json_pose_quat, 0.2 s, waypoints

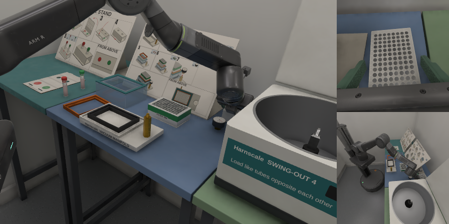R 883 145 859, 56 49 -67, 66 -75 0, 101. Base. Camera 368 -595 1281, 29 84 -47, 96 -28 9
{"arm": {"position": [0.883, 0.145, 0.859], "rotation": [0.144, -0.853, -0.325, -0.381], "gripper": 0.101}, "base": [0.000, 0.000, 0.000]}

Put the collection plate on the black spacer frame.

{"arm": {"position": [0.883, 0.146, 0.858], "gripper": 0.073}}
